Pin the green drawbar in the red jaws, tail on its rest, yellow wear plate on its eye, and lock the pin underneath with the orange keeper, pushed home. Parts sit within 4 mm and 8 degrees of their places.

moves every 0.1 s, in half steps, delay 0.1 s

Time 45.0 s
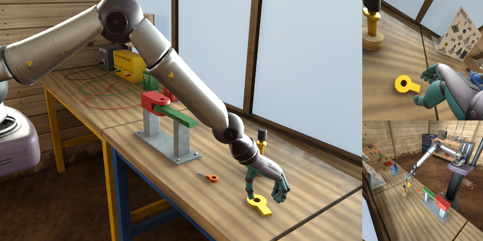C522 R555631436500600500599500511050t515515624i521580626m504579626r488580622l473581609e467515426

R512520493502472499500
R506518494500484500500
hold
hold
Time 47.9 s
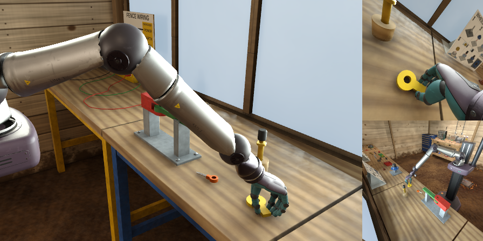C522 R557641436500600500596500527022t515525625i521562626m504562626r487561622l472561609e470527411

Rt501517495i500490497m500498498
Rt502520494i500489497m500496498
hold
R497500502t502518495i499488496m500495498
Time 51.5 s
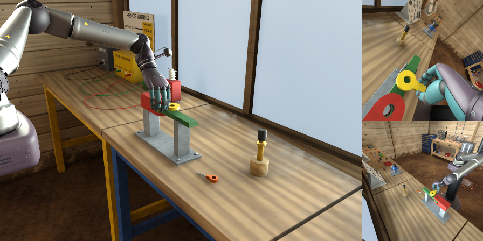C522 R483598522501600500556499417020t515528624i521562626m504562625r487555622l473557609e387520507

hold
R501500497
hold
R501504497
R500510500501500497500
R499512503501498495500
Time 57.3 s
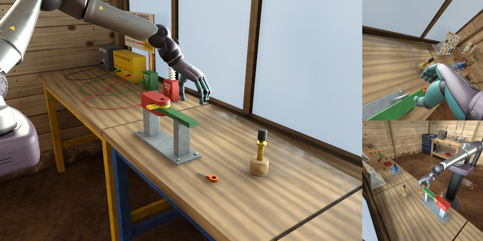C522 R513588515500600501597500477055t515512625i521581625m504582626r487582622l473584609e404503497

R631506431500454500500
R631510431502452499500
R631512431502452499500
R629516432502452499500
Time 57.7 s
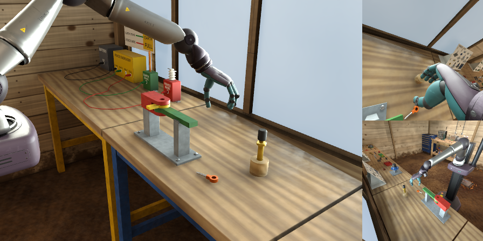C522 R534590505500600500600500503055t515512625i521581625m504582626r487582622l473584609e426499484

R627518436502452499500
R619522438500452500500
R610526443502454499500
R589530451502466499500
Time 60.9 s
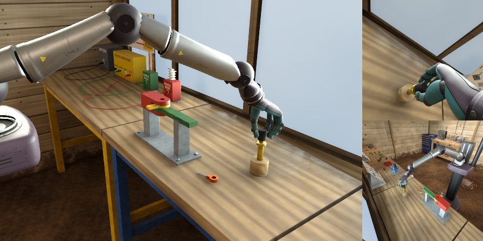C522 R565608490500600500591500542024t515524624i521562625m503563625r487558622l473563609e464520454

Rt501516497i499497498m501495499
Rt501518496i499495498
Ri499493498m500495498
Ri500491497m500493497r500499500l500499500
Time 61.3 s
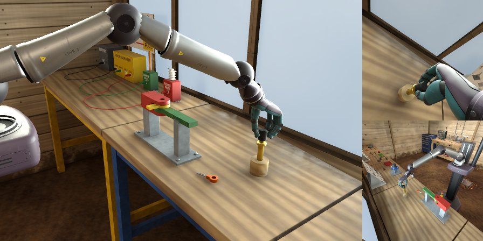C522 R565608490500600500591500542021t516528624i521563626m504564626r487557622l473560609e463520454

Rt501515496m500492497
Rt501516496
hold
Rt501517495
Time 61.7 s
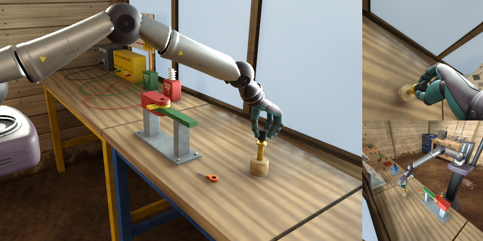C522 R565608490500600500591500542021t516527624i521562625m504563626r487556622l473559609e463520454

hold
R497486499t501518495i499491497
R497464499m501492497
R499438498t501518495
R497416499t501520494i499489497m501491497
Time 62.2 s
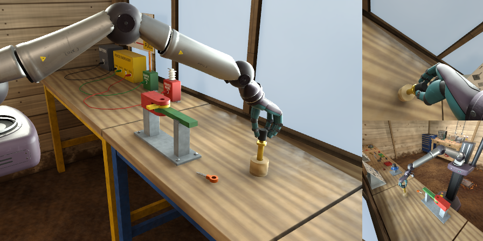C522 R565607490500600500591500542021t516528624i521563625m504563626r487556622l473559609e463519454

R497414499
R498422501
R497442499e491484508
R497466499
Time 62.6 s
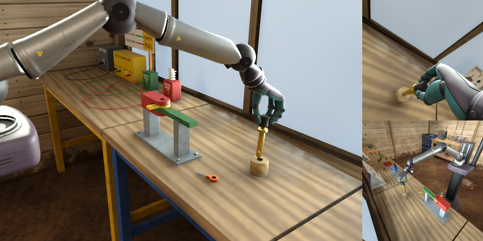C522 R565594490500600500591500542021t516528624i521563626m504563626r487556622l473559609e461513454

hold
hold
hold
R499496498
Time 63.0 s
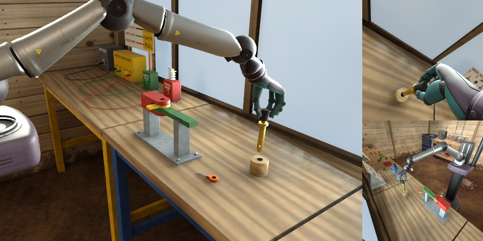C522 R565591490500600500591500542021t516528624i521563626m504563626r487556622l473559609e460512455

hold
R494482501
R483460507
R464434521500502500500
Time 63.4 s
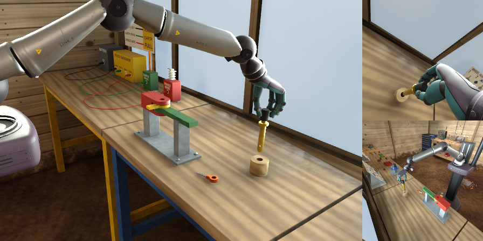C522 R565590490500600500591500542021t516528624i521563626m504563626r487556622l473559609e460512455

R439422538500508500500m500490495
R417420553500516500500
R403424563499526498500
R396430567499532498500
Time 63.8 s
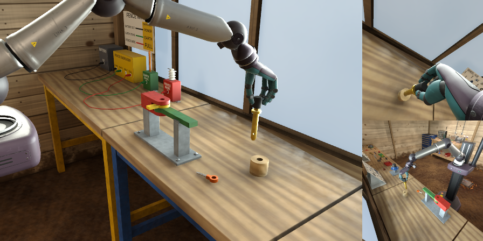C522 R558580495500600500592500538020t516528624i521562626m504563626r487556622l473559609e452502458

R392436569499534498500
R390442570499532498500
R388444570497530499500
R388448570498528501500
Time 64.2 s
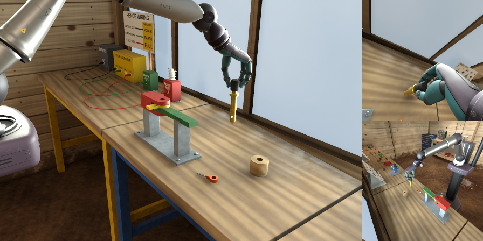C522 R541570506501600500598499521020t516528624i521562626m503563625r487556622l473559609e434492470

R386452571498528501500
R387454572500528500500
R387458572499526498500
R385460573499526498500
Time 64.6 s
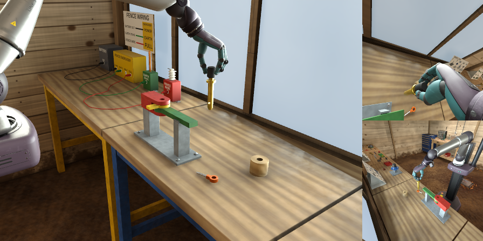C522 R523562518501600499600499506020t516528624i521562626m503563625r487556622l473559609e416488479

R385464573498526501500
R385470573498528501500e416518542
R385478573498530501500
R387488572497532499500
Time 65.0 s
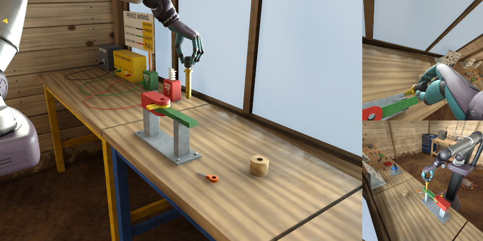C522 R504556530501600499600499491020t516528624i521562626m503563625r487556622l473559609e401488485

R392502569497534499500
R410516557499534498500
R439528538500530500500
R464528518500522500500
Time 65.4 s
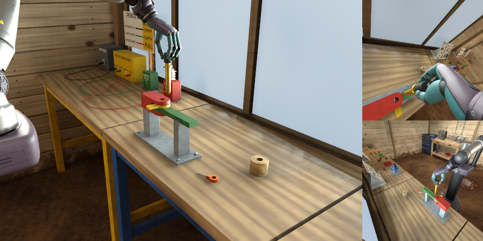C522 R487556542502600497596498473020t516528624i521562626m503563625r487556622l473559609e390494492

R485518506
hold
R498500497
hold
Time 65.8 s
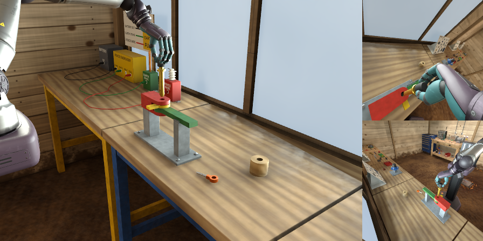C522 R482560545502600497593497463020t516528624i521562626m503563625r487556622l473559609e388498495

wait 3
R500496496
R501496495
hold
hold
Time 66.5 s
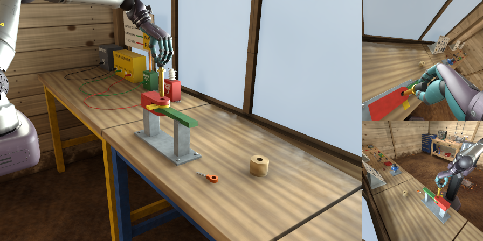C522 R482560545501600497593498464020t516528624i521562626m503563625r487556622l473559609e388497495

hold
Rt500519494i500490496
hold
hold
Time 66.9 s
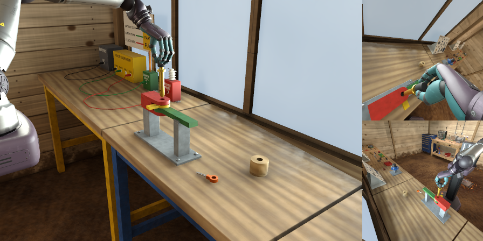C522 R483560544501600497593498464020t515527624i521562625m503563625r487556622l473559609e389497495

R499502498503502501500
R499508498505502501500
R499516498
R499518498
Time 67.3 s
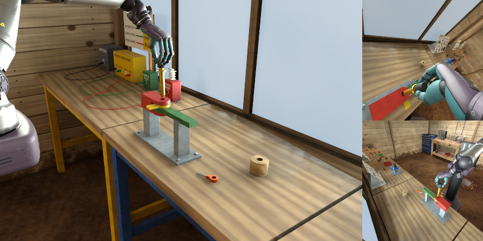C522 R483561545501600498593499463020t515527624i521562625m503563625r487556622l473559609e389497495

R499524498
R499526498
R500532496
R500534496502500499500
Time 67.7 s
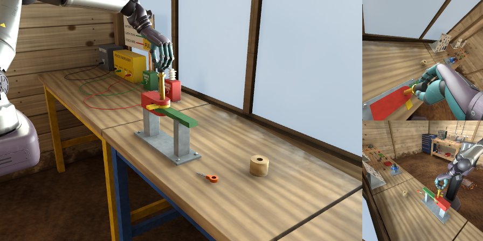C522 R482566545501600499593499463020t515527624i521562625m503563625r487556622l473559609e389498496

R500538496
R500540496
R501544497
R501548497
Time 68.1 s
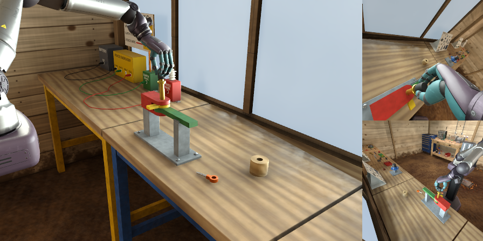C522 R483572545501600500593499463020t515527624i521562625m503563625r487556622l473559609e388500497

R500550496
R500552496
R498546497
R499542498
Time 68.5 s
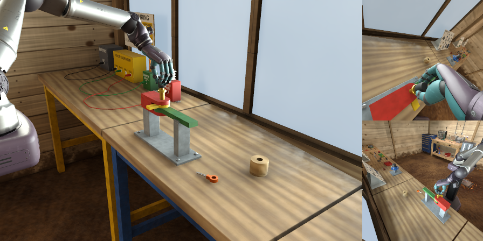C522 R483581545501600500593499463020t515527624i521562625m503563625r487556622l473559609e388504499

R499532498
R500522496
R500512496
R500506496
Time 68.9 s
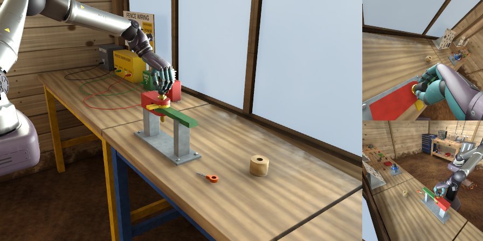C522 R483587545501600500593499463020t515527624i521562625m503563625r487556622l473559609e389506501

hold
hold
hold
R499498498t500515496i500493498m501492497
Rt500505499i500498499m500497499
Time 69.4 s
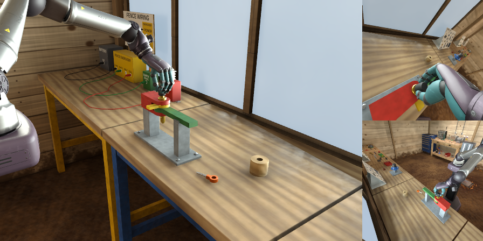C522 R483588545501600500593499463020t515527624i521562625m504563625r487556622l473559609e389507501

Rt500499500i500501500m500501500r500501500l500501500
Rt500497500i500503500m500503500r500504500l500504500
Rt500495500i500505500m500505500r500506500l500506500
Rt500492499i500510500m500510499r500513500l500512500
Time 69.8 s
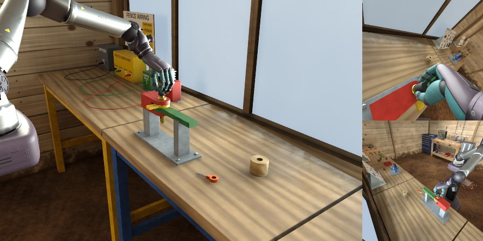C522 R483588545501600500593499463025t515525625i521564625m504565626r487559622l473561609e389507501

Rt500495500i500508500m500508500l500510500
Rt500498500r500510500l500510500
R500496496t500501500m500501500r500506500
R500478496
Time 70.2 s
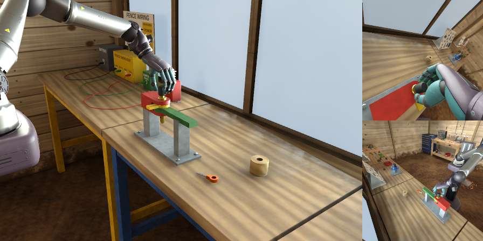C522 R483588545501600500593499463040t515519624i522573625m504574625r487572622l473574609e389507501

R500458496
R501436497
R498426497
R501430497
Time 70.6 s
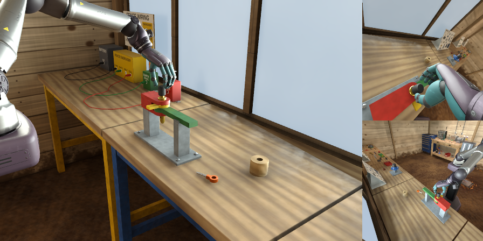C522 R483581545501600500593499463039t515520624i522573625m504574625r487574622l473575609e388505500

R500442496
R501462497
hold
hold
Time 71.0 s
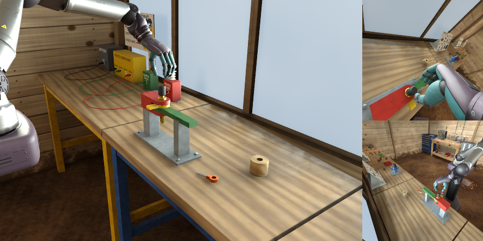C522 R483572545501600500593499463039t515520624i522573625m504574625r487574622l473575609e388501497

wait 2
Rt500499501i499502501m500499500
Rt499492502i498510502m501491496r501494498l500499500
Rt500481501i497521501m501478480r501480486l502485496
Rt500473499i495527498m502472461r502469467l506468481
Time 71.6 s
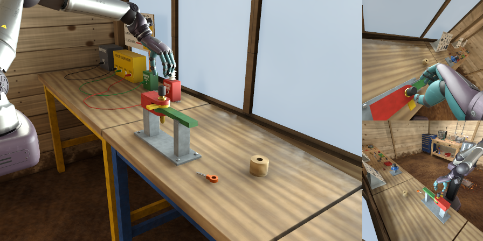C522 R483572545501600500593499463044t515515626i520580627m504568623r488570621l473575609e389500497

Rt501476497i496522496m502481456r502473453l506467463
Rt500485497i497512497m501493471r501488461l501480457
Ri499504499m500499489r501498478l502495471
Rm500500497l501500488
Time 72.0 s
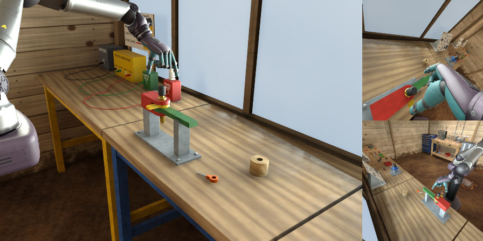C522 R483572545501600500593499463071t515489623i516606624m506544576r490540571l478538567e388500497

Rl501500498
R505490488t500517502i499488502r500500499l500501498
R514474473r500500499
R527470454504492500500t500514501i500487501
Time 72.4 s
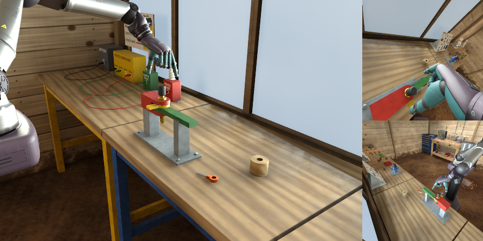C522 R483572544501600500593499463060t515496625i515599625m506544575r490540567l479539561e389500497

R536482438510480497500t500510500i500489500
R541504428516466495500t500503500i500490500
R541520423520460495500t500505500i500497500
R543532422523456496500i500496500
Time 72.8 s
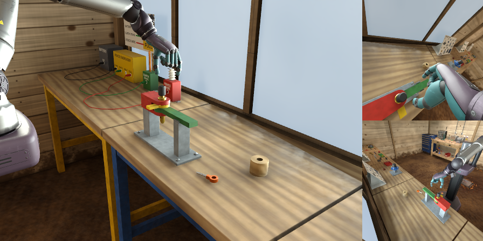C522 R489570536502600505596500474042t515508625i515585626m506544575r490540566l478539560e389493492

R547540417524456498500t500502500
R547544417522456499500t500498500i500501500
R548544419520460498500t500504500i500496500m500500499r500500499l501500499e600452410
R544544424518464499500t500502500i500499500r500500499l501500500e609464405
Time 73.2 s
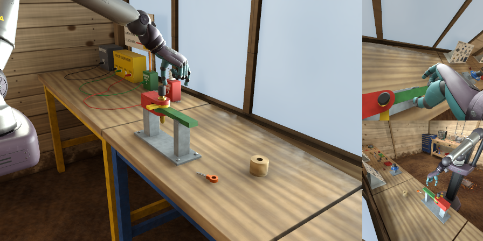C522 R496576523499598518600501498040t515509625i515584626m506544575r490540566l478539560e398482479

R541542430516470500500t500504500i500494500l500500499e613476400
R538540434514472501500t500500499i500501500l500499500e617484391
R536538438514476501500r500500501e619494383
R535538441514476501500l500500501e619506374
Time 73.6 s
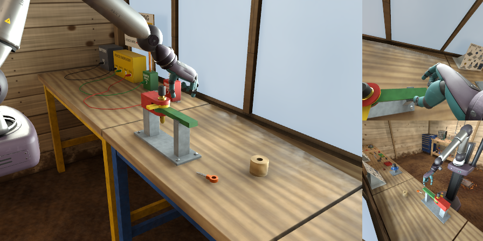C522 R503584513495596526599501516035t515513624i515580626m506544574r490540565l479539559e416477464

R535542441513476502500t500499500m500500501e621520361
R538544441513476502500e619538355
R539544440513474502500
R541550435514472504500
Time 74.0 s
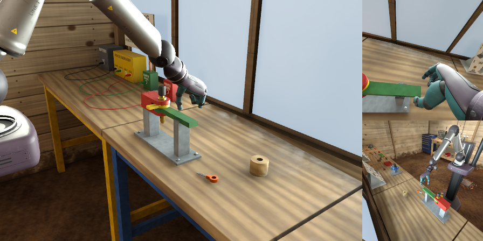C522 R508591504490594531596500529037t515511624i515582626m506544575r490540566l478539560e435479443

R548566424517468506500
R556580412518464508500
R560594408521460509500e593650345
R559602410520458511500e578660379
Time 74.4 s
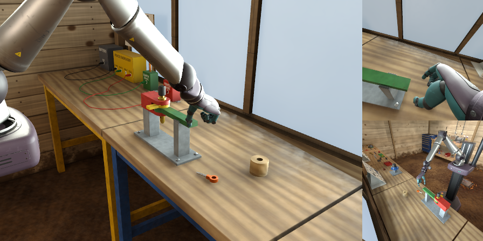C522 R516602493480591536589501546037t515511624i515582626m506544575r490540566l478539560e453494417

R554610418521456513500e568668414
R547612426520456514500
R538612441517456513500
R525602455514462513500
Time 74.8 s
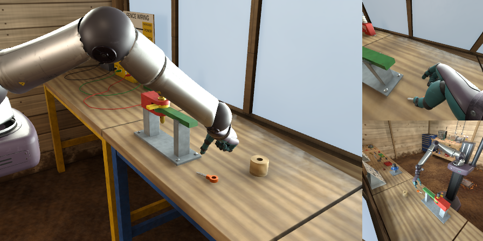C522 R525619480465585540575500566037t515511624i515582626m506544575r490540566l478539560e465519401

R514586473510468510500
R505564485507478508500
R501536495
R498516497
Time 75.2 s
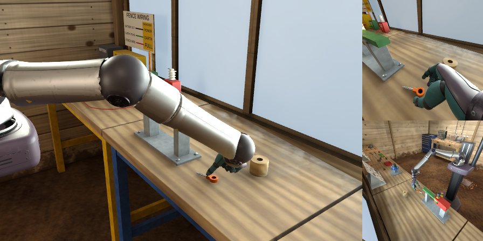C522 R527633475453580537562500578037t515511624i515582626m506544575r490540566l478539560e471541402

hold
hold
R498498501
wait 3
R499496505
hold
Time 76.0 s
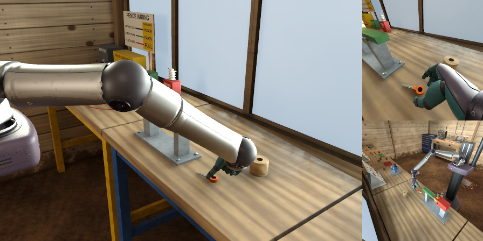C522 R527634475452580537562500579037t515511624i515582626m506544575r490540566l478539560e471544403

hold
R497498502
hold
hold
hold
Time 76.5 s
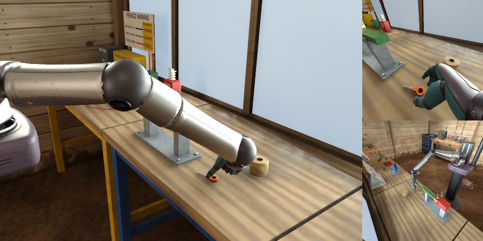C522 R527634476452580537562500579037t515511624i515582626m506544575r490540566l478539560e471543404

R497510499t500505500i500496499
R497522499
R497532499t500505500i500495500
R497532499t500504500i500495500
R496530500t500504500i500495500
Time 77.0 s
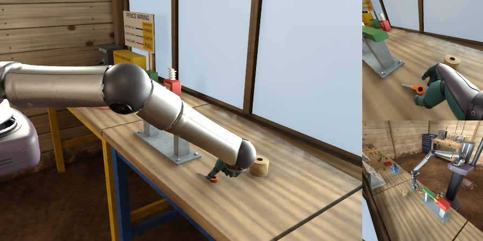C522 R527637476452580537562500579030t515516624i515578625m506544575r490540566l478539560e471546404

R497524499i500495500
R497516499t500504500i500496500
Rt500504500i500496500
Ri500496500
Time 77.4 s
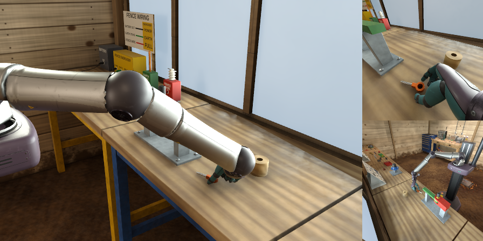C522 R527641475452580537562500579024t515520624i515573625m506544575r490540566l478539560e472549405

Rt499504500i500496500
Rt499505500i500496500
Ri500495500
Rt499505500i500495500
